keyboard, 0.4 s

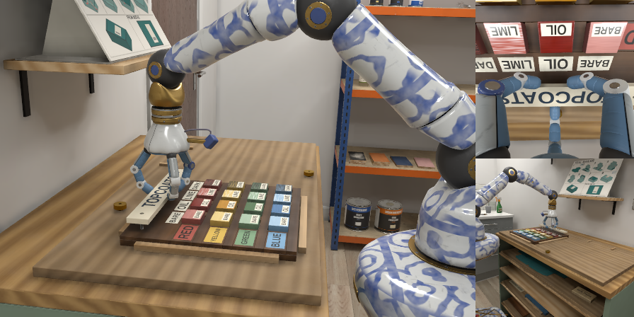R -135 357 947, -1 100 -1, -63 -1 -78, 49, tips 0 -32 136, 26 13 136, -31 18 137. Base. Camera 418, 1 28 96, 100 -3 0

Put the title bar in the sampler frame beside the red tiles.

> a1 f5 x15
